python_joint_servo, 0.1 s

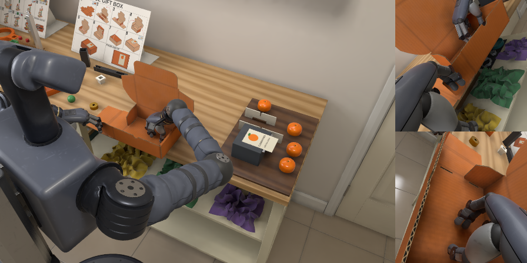R joints 65 7 -83 74 80 -53 -25, 498 135 817, 0 0 -100, 6 100 0, 33, tips 15 21 124, 23 69 124, 6 70 124, -10 41 62, -22 39 57. L joints -37 24 35 130 74 -62 -39, 330 328 833, 23 -19 -95, -85 44 -29, 62, tips 15 -8 124, 24 -86 126, 6 -86 125, -10 -40 66, -22 -39 59. Torso joints 672. Base. Camera -170 -604 1815, 56 45 -70, 64 -77 2
right.servo_j([1.137, 0.119, -1.451, 1.298, 1.399, -0.921, -0.443])
right.gripper.move(0.033)
right.move_thumb(0.015, 0.021, 0.124)
right.move_index(0.023, 0.069, 0.124)
right.move_middle(0.006, 0.070, 0.124)
right.move_ring(-0.010, 0.041, 0.062)
right.move_little(-0.022, 0.039, 0.057)
left.servo_j([-0.640, 0.422, 0.612, 2.275, 1.295, -1.083, -0.681])
left.gripper.move(0.062)
left.move_thumb(0.015, -0.008, 0.124)
left.move_index(0.024, -0.086, 0.126)
left.move_middle(0.006, -0.086, 0.125)
left.move_ring(-0.010, -0.040, 0.066)
left.move_little(-0.022, -0.039, 0.059)
torso.move(0.672)
base.move(0.000, 0.000, 0.000)

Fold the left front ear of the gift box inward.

right.servo_j([1.114, 0.118, -1.454, 1.277, 1.404, -0.901, -0.474])
right.gripper.move(0.017)
right.move_thumb(0.015, 0.029, 0.124)
right.move_index(0.023, 0.068, 0.125)
right.move_middle(0.006, 0.069, 0.124)
right.move_ring(-0.010, 0.041, 0.060)
right.move_little(-0.021, 0.040, 0.054)
left.servo_j([-0.544, 0.481, 0.563, 2.202, 1.303, -1.089, -0.660])
left.move_index(0.024, -0.085, 0.126)
left.move_middle(0.006, -0.085, 0.125)
left.move_little(-0.021, -0.039, 0.060)
torso.move(0.671)
